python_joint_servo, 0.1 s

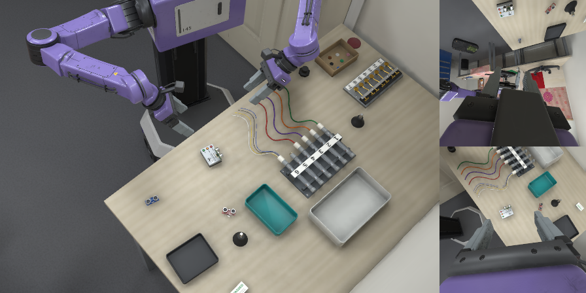R joints -41 106 -124 117 102 74 -66, 478 -214 284, 27 54 -80, 96 -19 20, 88. L joints 152 16 32 94 37 -60 98, 506 -7 343, 2 -73 -69, 96 -19 23, 49. Torso joints 719. Base. Camera 1202 -474 1580, -41 22 -89, 42 91 3
right.servo_j([-0.709, 1.853, -2.166, 2.042, 1.782, 1.292, -1.154])
right.gripper.move(0.088)
left.servo_j([2.653, 0.282, 0.554, 1.641, 0.639, -1.056, 1.710])
left.gripper.move(0.049)
torso.move(0.719)
base.move(0.000, 0.000, 0.000)

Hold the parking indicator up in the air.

right.servo_j([-0.825, 2.083, -2.162, 1.890, 1.895, 1.350, -1.317])
left.servo_j([2.672, 0.233, 0.558, 1.598, 0.629, -1.104, 1.761])
